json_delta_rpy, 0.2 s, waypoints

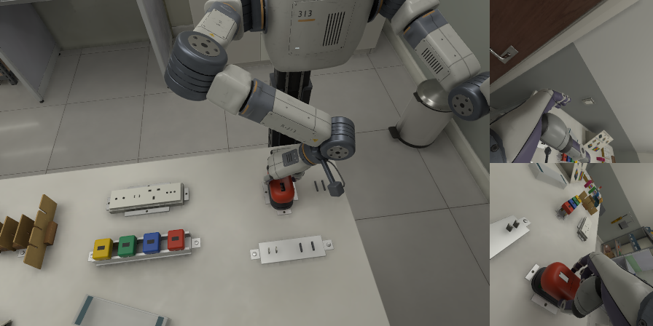R 455 -151 64, -21 0 -98, -1 -100 0, 37, tips 15 12 124, 16 83 126, 7 45 63, -10 43 56, -22 42 50. L 606 149 481, 15 -99 2, -91 -13 39, 96, tips 15 12 123, 21 -106 124, 4 -106 125, -13 -107 122, -28 -104 102. Camera 848 -258 768, -55 2 -84, 11 99 -5

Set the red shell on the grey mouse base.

{"right": {"position": {"x": -0.1, "y": 0.0, "z": -15.0}, "rotation": {"roll": -0.1, "pitch": 0.3, "yaw": -0.2}, "grip": 0.22, "thumb": {"thumb_x": 0.5, "thumb_y": 13.7, "thumb_z": -1.6}, "index": {"index_x": 0.9, "index_y": -13.3, "index_z": -1.0}, "middle": {"middle_x": 0.0, "middle_y": 0.1, "middle_z": 0.0}, "ring": {"ring_x": -0.1, "ring_y": 0.2, "ring_z": -0.1}, "little": {"little_x": 0.4, "little_y": 0.0, "little_z": -0.1}}, "left": {"position": {"x": 0.4, "y": 0.1, "z": -0.2}}}
